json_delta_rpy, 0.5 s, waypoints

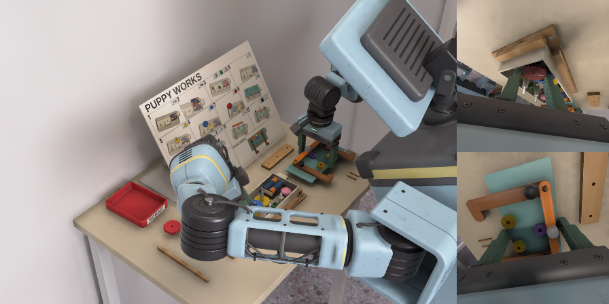R 471 -137 32, -1 -1 -100, 100 1 -1, 85. L 484 147 47, -34 -37 -86, 75 -66 -1, 38. Base. Camera -161 980 1068, 50 -59 -63, -77 -64 -1

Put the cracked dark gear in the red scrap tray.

{"right": {"position": {"x": -0.1, "y": 0.0, "z": 0.5}, "grip": 0.69}, "left": {"position": {"x": 8.8, "y": 11.7, "z": 37.2}, "rotation": {"roll": -0.1, "pitch": -0.1, "yaw": 3.1}, "grip": 0.27}, "base": {"forward": -0.1, "left": -0.1, "turn_left": 0.0}}
